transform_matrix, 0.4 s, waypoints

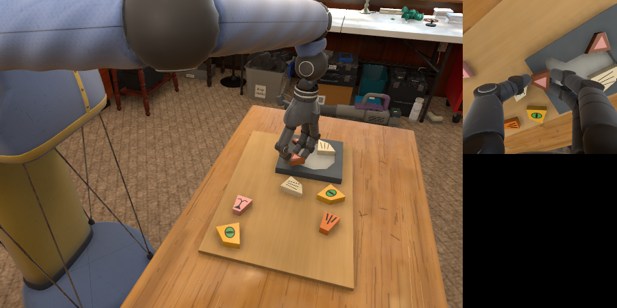R 784 128 849, -4 -2 -100, 55 84 -4, 34, tips 0 -28 176, 15 27 177, -15 29 177. Base. Camera 832 -646 1393, -24 78 -58, 96 29 0
matrix: -0.835 0.548 -0.039 0.784 0.549 0.835 -0.018 0.128 0.023 -0.036 -0.999 0.849; gripper: 0.034; thumb: 0.000 -0.028 0.176; index: 0.015 0.027 0.177; middle: -0.015 0.029 0.177
base: 0.000 0.000 0.000

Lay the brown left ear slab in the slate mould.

matrix: -0.395 0.914 -0.093 0.783 0.919 0.393 -0.036 0.163 0.003 -0.099 -0.995 0.847; gripper: 0.019; thumb: 0.000 -0.021 0.173; index: 0.015 0.023 0.176; middle: -0.015 0.023 0.176
